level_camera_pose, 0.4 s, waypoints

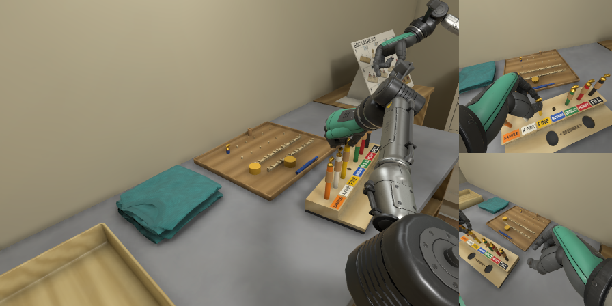R 468 257 923, -26 82 -51, -89 0 45, 11, tips 15 29 125, 15 65 126, 6 43 74, -10 41 66, -21 39 59. L 264 341 646, 29 87 40, 77 3 -63, 0, tips 16 -36 124, 16 -54 125, 7 -45 65, -10 -42 58, -21 -41 53. Base. Camera 489, -3 48 88, 100 7 0
R617564481474582449411500545011t500500500i500500500m500500500r500500500l500500500 L566585412529587540577503437000t500500500i500500500m500500500r500500500l500500500 B500500500

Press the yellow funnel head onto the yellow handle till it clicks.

R617564481474582449411499545011i499500499r500500499 L566586412530587540577503437000t501495499i500504499m500500501r500500501l501500500
